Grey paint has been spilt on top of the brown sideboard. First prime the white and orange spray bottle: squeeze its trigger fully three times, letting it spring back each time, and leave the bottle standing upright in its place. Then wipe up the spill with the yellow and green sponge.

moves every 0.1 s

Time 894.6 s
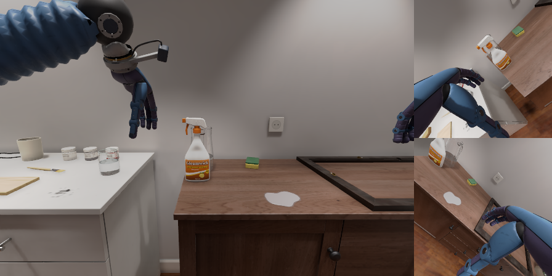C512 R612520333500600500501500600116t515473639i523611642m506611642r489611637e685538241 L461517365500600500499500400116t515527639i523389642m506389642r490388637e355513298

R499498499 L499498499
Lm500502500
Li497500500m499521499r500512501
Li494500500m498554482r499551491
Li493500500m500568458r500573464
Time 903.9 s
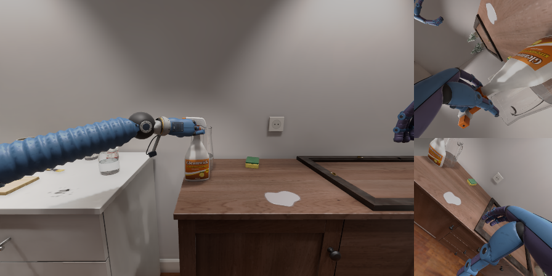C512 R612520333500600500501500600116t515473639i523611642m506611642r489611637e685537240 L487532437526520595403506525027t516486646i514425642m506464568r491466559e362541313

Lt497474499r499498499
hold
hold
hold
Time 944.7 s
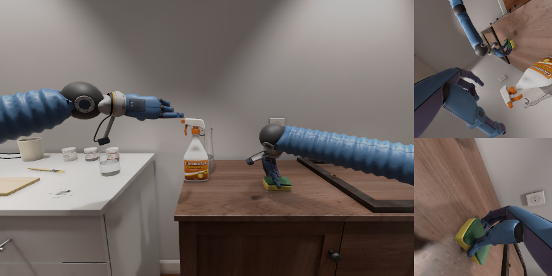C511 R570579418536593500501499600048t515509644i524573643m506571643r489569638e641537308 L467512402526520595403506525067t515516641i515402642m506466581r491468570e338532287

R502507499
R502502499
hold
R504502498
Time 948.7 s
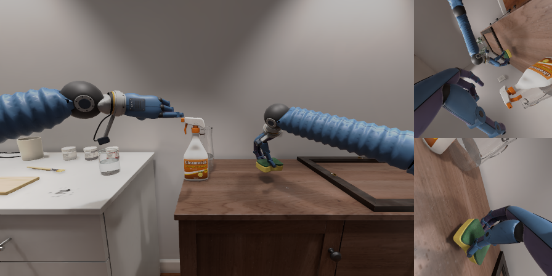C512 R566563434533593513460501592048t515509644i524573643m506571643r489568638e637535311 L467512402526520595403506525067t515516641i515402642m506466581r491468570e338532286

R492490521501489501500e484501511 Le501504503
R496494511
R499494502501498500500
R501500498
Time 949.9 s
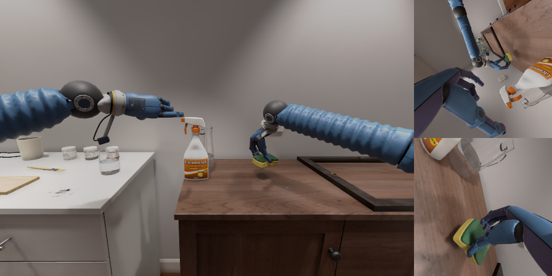C512 R564561438532593517454500589048t515509644i524573643m506571643r489568638e633534313 L467512402526520595403506525067t515516641i515402642m506466581r491468570e338532286

R501498502500498500500
R500499505500495500500
R500500511500490500500
R500501516500486500500
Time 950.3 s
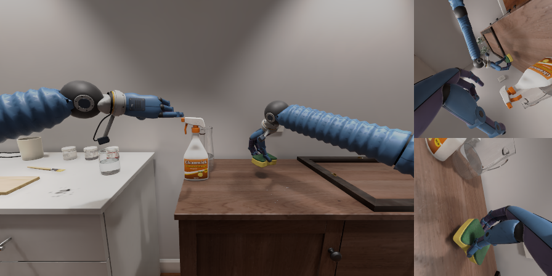C512 R564561441531593519446500584048t515509644i524573643m506571643r489568638e632536314 L467512402526520595403506525067t515516641i515402642m506466581r491468570e338532286

R499501519501483501500
R499501520501482501500
R500501520500483500500
R500500520500483500500e479510513
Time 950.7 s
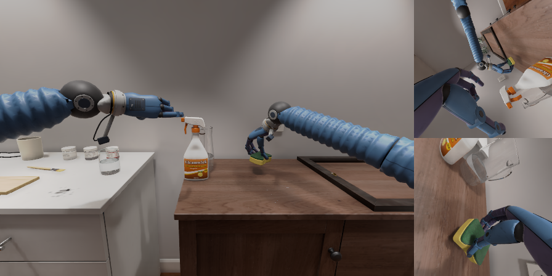C512 R563563451524593526427500568048t515509644i524573643m506571643r489568638e627540318 L467512402526520595403506525067t515516641i515402642m506466581r491468570e338532286

R499500521501483500500e476509514
R500500522501483500500
R499502525500482500500
R499505528500483500500
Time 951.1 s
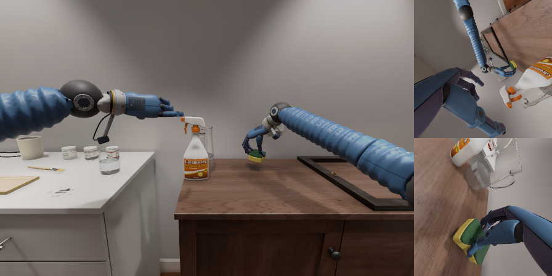C512 R562564463515594532410500543048t515509644i524573643m506571643r489568638e616543325 L467512402526520595403506525067t515516641i515402642m506466581r491468570e338532286

R499509527501486500500
R499512524501490499500
R500518516501494499500
R499520509
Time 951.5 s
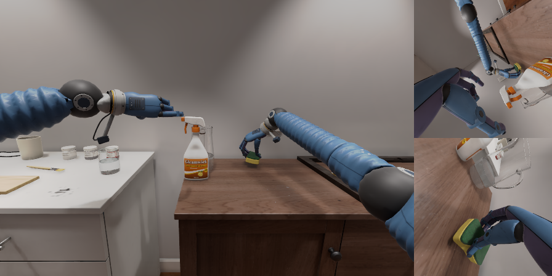C512 R562571473511593534405500531048t515509644i524573643m506571643r489568638e598545332 L467512402526520595403506525067t515516641i515402642m506466581r491468570e338532286

R502520504
R501515501500500500500
R501510499
R500505498
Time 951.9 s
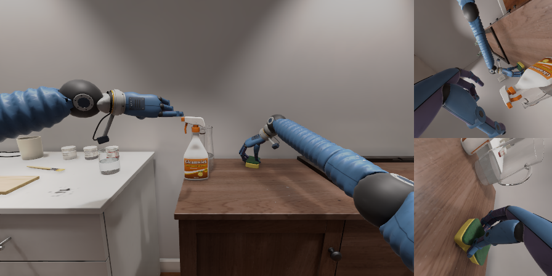C512 R562577474511593534405500531048t515509644i524573643m506571643r489568638e596549333 L467512402526520595403506525067t515516641i515402642m506466581r491468570e338532286

hold
hold
R501500498
hold
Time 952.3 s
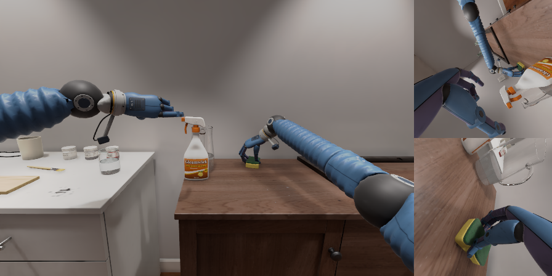C512 R562578474511593534405500531048t514509644i524573643m506571643r489568638e596550333 L467512402526520594403506525067t515516641i515402642m506466581r491468570e338532286

hold
Rt501498500i500502500m500503500r500505500
Rt501489499i500511500m500513500r500514500
Rt501485498i499517500m500518500r500517500
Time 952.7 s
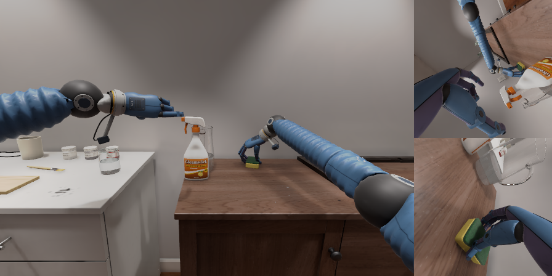C512 R562578474511593534405500531063t515502643i524580643m506579643r489578638e596550333 L467512402526520594403506525067t515516641i515402642m506466581r491468570e338532286

Rt501487498i499515500m500516499r500515500
Rt500490497m500508499r500511499
Rt500494498i500502499
hold
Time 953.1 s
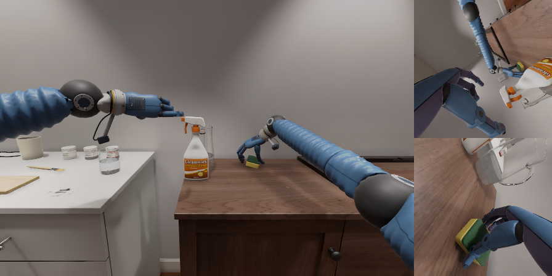C512 R562578474511593534405500531086t515490640i523591642m506591642r489592637e596550333 L467512402526520594403506525067t515516641i515402642m506466581r491468570e338532286

hold
hold
Rt501501500
hold
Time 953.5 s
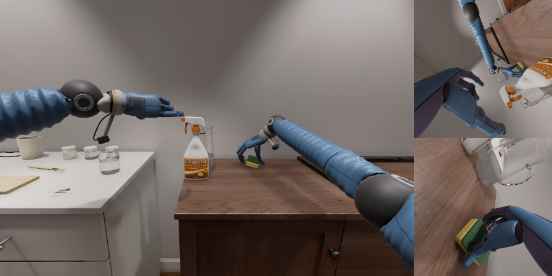C512 R562578474511593534405500531086t515489640i523591642m506591642r489592637e596550333 L467512402526520594403506525067t515516641i515402642m506466581r491468570e338532286

Rt501502501
hold
hold
Rt500501500
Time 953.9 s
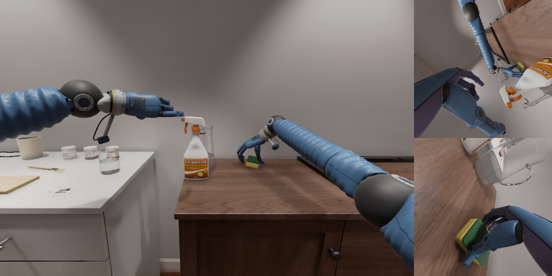C512 R562578474511593534405500531085t516491641i523591642m506591642r489592637e596550333 L467512402526520594403506525067t515516641i515402642m506466581r491468570e338532286

hold
hold
Rt499501500
R500496498
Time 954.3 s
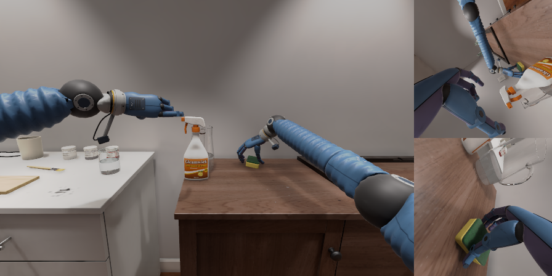C512 R562578474511593534405500531084t515492641i523591642m506591642r489592637e596550333 L467512402526520594403506525067t515516641i515402642m506466581r491468570e338532286

R500493498t500501501
R501487498
R501481497
R500472493e490485500
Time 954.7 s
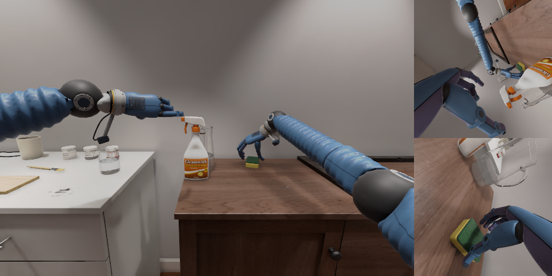C512 R562572473511593534405500531083t515492642i523591642m506591642r489592637e595547333 L467512402526520595403506525067t515516641i515402642m506466581r491468570e338532286

R500467488t500499499e499483498
R501460483
R502460479
R501460478
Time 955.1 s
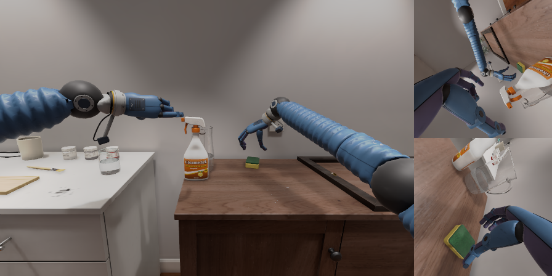C512 R562558468511593535405500531084t515491641i523591642m506591642r489592637e601540330 L467512402526520595403506525067t515516641i515402642m506466581r491468570e338532286

R501463480
R500472485
R501482490
R501492494
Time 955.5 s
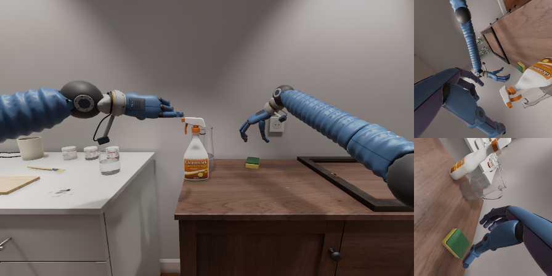C512 R562546461511593534405500531084t515491641i523591642m506591642r489592637e607536327 L467512402526520594403506525067t515516641i515402642m506466581r491468570e338532286

hold
hold
hold
hold
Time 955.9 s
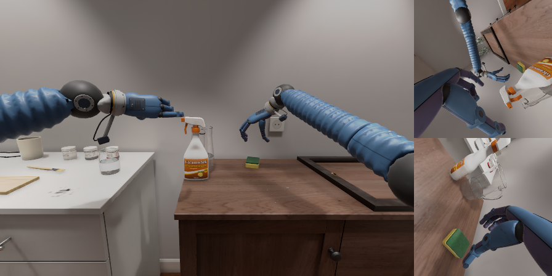C512 R562546461511593534405500531084t515491641i523591642m506591642r489592637e607535327 L467512402526520594403506525067t515516641i515402642m506466581r491468570e338532286

hold
hold
hold
hold
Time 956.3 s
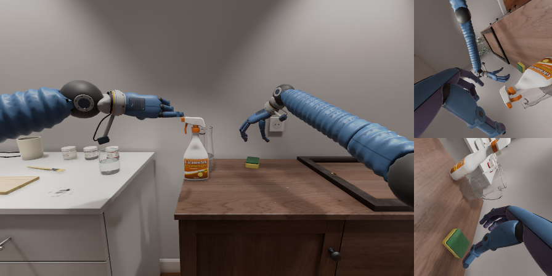C512 R562546461511593534405500531084t515491641i523591642m506591642r489592637e607535327 L467512402526520594403506525067t515516641i515402642m506466581r491468570e338532286

hold
hold
hold
hold
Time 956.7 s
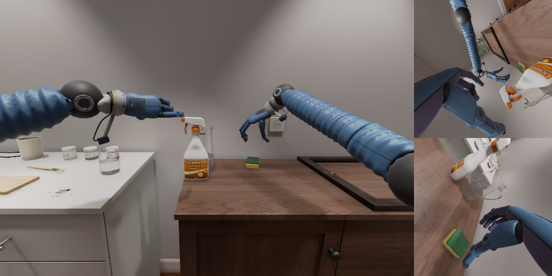C512 R562546461511593534405500531084t515491641i523591642m506591642r489592637e607535327 L467512402526520594403506525067t515516641i515402642m506466581r491468570e338532286

hold
hold
hold
hold
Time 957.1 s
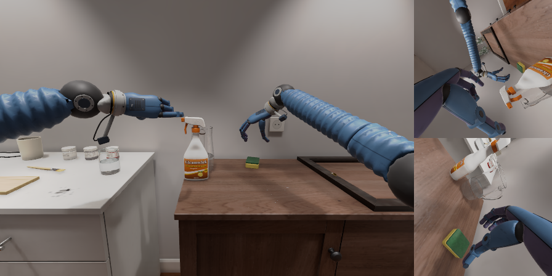C512 R562546461511593534405500531084t515491641i523591642m506591642r489592637e607535327 L467512402526520594403506525067t515516641i515402642m506466581r491468570e338532286

done
